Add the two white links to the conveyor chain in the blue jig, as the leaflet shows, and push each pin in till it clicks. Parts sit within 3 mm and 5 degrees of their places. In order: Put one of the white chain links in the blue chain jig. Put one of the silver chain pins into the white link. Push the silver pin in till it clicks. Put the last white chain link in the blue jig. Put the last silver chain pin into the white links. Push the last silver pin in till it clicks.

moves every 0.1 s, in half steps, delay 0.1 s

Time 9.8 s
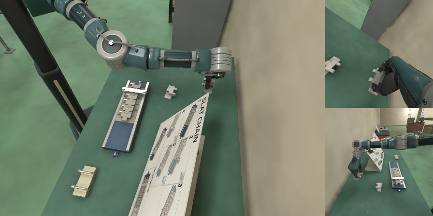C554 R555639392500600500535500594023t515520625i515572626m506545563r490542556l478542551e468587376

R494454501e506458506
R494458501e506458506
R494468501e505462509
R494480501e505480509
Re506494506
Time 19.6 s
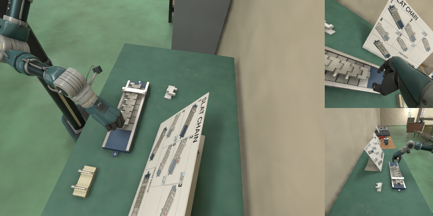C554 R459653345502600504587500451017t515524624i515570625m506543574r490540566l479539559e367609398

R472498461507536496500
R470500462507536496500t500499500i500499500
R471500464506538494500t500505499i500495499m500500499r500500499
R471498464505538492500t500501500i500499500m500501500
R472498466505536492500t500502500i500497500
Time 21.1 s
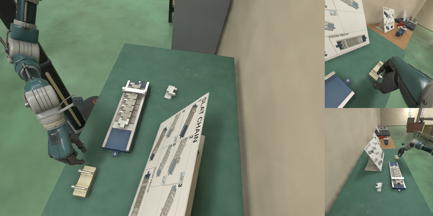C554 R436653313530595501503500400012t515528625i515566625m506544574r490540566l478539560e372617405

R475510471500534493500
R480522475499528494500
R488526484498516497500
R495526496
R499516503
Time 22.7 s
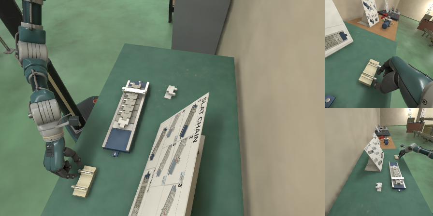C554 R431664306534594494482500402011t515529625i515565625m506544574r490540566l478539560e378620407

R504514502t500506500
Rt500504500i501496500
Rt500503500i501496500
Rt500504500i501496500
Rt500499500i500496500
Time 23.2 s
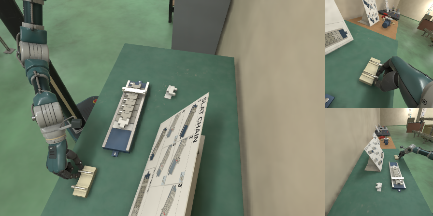C554 R432666306534594494482500402002t515535625i516560625m506543574r490540566l478539560e379621407

Rt500502499i500499499
Rt500507498i500495498m500500498r500500498l501500498
Rt501509497i501495498m500500497r500500497
Rm500500497l501500497
Rt501507498m500500497r500500497l501500497
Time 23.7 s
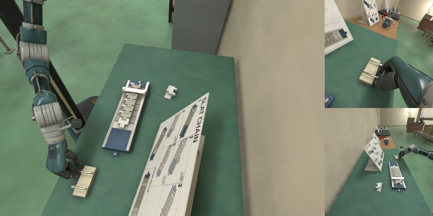C554 R432666306534594494482500402000t515536624i516559625m506544572r490540564l479539558e379621407

Rm500500497r500500497
R499496503m500500497r500500497l500500498
R499486503m500500497r500500497l500500498
R501472506
R505454523m500500497r500501498l500501498
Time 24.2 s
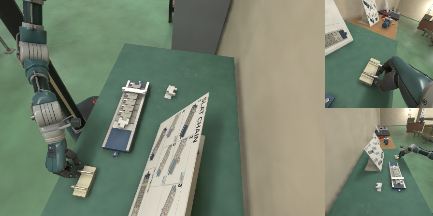C554 R432664306534594494482500402000t515536624i516559625m507544567r490540560l479539554e378620407

R508446544
R514460573
R521480595i500494498m500501499r500501499l500501499
R525494607500502500500
R526498608
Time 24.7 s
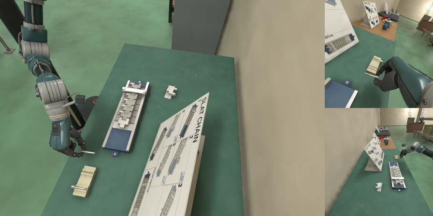C554 R435655323534594493481500402001t515536624i516559625m507544565r490541558l478541552e375625416

R524500609
R524502609502502499500
R526502608e531530593
R525504602e561532612
R525516588500502500500e569522613
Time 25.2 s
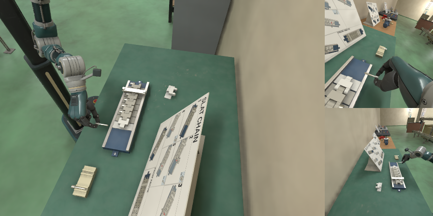C554 R443656354534594493479500402001t515536624i516559625m507545565r490541558l478541552e380634445

R524530567e564510597
R517534536e554504565
R510530513e543502537
R503516501e525500515
hold
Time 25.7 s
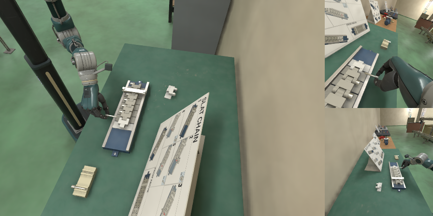C554 R447663363534594493479500402001t515536624i516559625m507545565r490541558l478541552e392636460

R498500501
hold
R499500503
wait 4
R497500499
hold
hold
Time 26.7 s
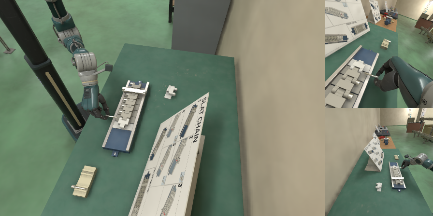C554 R447663363534594493479500402001t515536624i516559625m507545565r490541558l478541552e393636461

hold
R501500502e512500504
R505504501499502498500e522500510
R510506501e527500509
R509504499499500498500e529498508
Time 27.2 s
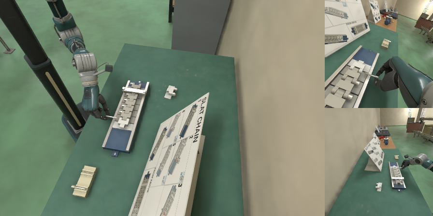C554 R448664363534594492478500402001t515536624i516559625m507545565r490541558l478541552e395636462

R507500500499500498500e527498507
R507498500e527498507
R506498499e526498505
R506500499e525496503
R503500501
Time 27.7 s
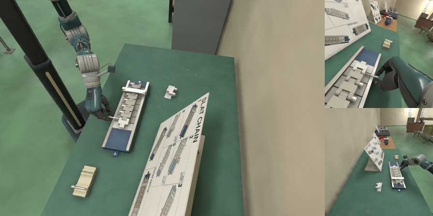C554 R450665362535593492478500402001t515536624i516559625m507545565r490541558l478541552e403635465

hold
hold
hold
hold
R504498502e516498500
R510498501e528496504
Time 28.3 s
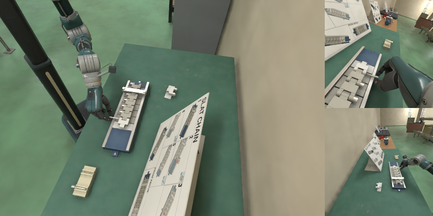C554 R451665362535593492478500402001t515536624i516559625m507545565r490541558l478541552e403635465

R513498499e533496504
R512498497e531496500
hold
R501498502
hold
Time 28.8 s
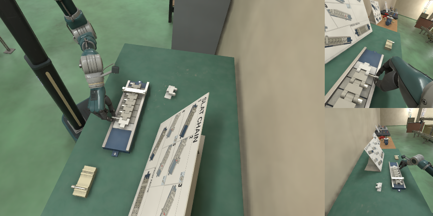C554 R454664362535593492478500402001t514536624i516559625m507545565r490541558l478541552e410634466

hold
Rt501504499i501496499r500501499
Rt500502500i500499500r500501500
Rt500499500i500501500r500499500
Rt500499500i500501500r500499500
Rt500498500i500502500
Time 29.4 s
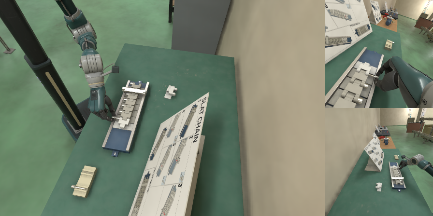C554 R454664362535593492478500402003t514535624i516560625m507545565r490541558l478541552e410634466

Rt500498500
hold
Rt501497500m500500502r500500503l500499503
Rm500499507
Ri500501500r500499503
R496500500t500499500m500501504r500500502l501498503
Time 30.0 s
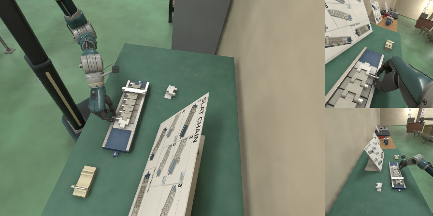C554 R454664362535593492478500402007t515532624i516562625m507544567r490541560l478540554e410634466

R488500503m500500502r500500502l501498503e505498504
R480498503m499500502r500500502e508496509
R482498501500500504500i499500500r500500502l500500502e513496502
R486498497502498511500m500500502r500500502e518498491
R493498488503496517500r500500502e521500478
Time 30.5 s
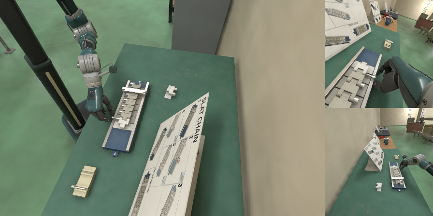C554 R451664362534594492478500402008t515531624i516563625m506544573r490540563l479538558e411633468

R497498483505496523500r500500502l500501501
R498498485504496521500
R500498488503496517500
R503498493
R508498498
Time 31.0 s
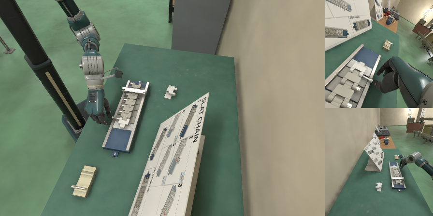C554 R450664359518598497482500402008t515531624i515563625m507544574r490541566l478539559e415633461

R511496498500500500500
R511496498
R512498500500500500500t502499500
R513498499
R515498498t505499500
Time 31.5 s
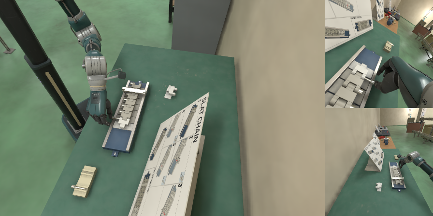C554 R452664358516599497482500402008t512531624i515563625m507544574r490541566l478539559e417633460

R516498500
R514498501t506500500
R516498500t507501501
R519500500t509501501
R521500499t511502501
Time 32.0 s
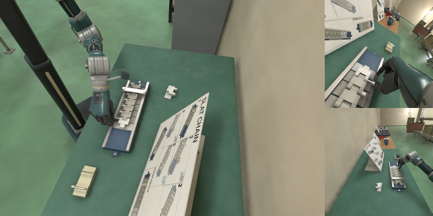C554 R455664357516599497482500402010t509529624i515563625m507544574r490541566l478539559e419632458

R521498499t514502501
R519498500t515502500
Rt515502500
Rt515502500
R508498502
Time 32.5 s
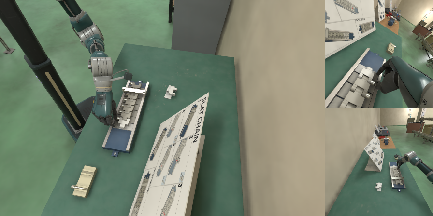C554 R457664357516599497483500402009t512530624i515563625m507544574r490541566l478539559e421632458

Rt514502499
hold
Rt514503499
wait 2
R498498504t514503499
R487496506
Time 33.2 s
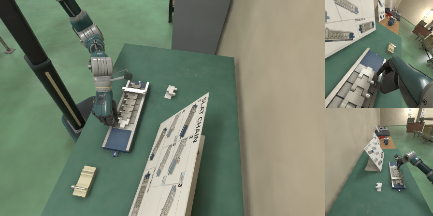C554 R457664357516599497483500401008t514530624i515563625m507544574r490541566l478539559e421632458

R483480506t513502499
R481460507t509502500
R489444509t505501500
R505438511500502500500t494499501
R529446524501502502500t489498501
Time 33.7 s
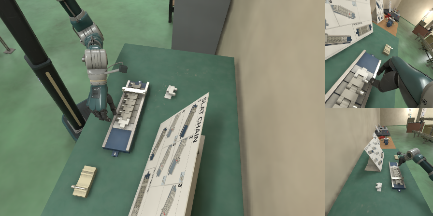C554 R455653359516599497482500402006t526532624i515563625m507544574r490541566l478539559e422632459

R554462542500504504500t489495500i500503500
R571480555501506506500t494491500i500509500e540482527
R581490560501504506500t497486500i500514500
R582498562501504506500t499484500i500516500
R581498560501506506500
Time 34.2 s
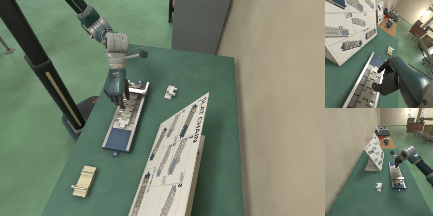C554 R471648371512599497479500402023t515521625i515574625m507544574r490541566l478539559e430628464

R581498560503506505500
R581498560503504505500
R581498560501504506500
R580498559500504504500
R580498559502504503500
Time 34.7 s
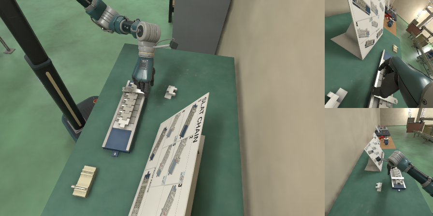C554 R497648389505600498474499404036t515512624i515582625m507544574r490541566l478539559e443618473

R579500560503506505500
R574508556503504505500
R567518548502504503500
R547534535
R526548519
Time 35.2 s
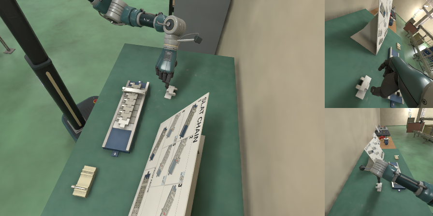C554 R515651402500600499470500405036t515512624i515582625m507544574r490541566l478539559e451611474

R508544509500500500500
R499530503
R496514500502500499500
R496504500
hold
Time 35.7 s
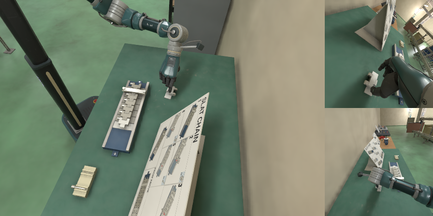C554 R517660404500600500469500405036t515512624i515582625m507544574r490541566l478539559e452611472

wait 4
R496496498
hold
hold
hold
R497510502
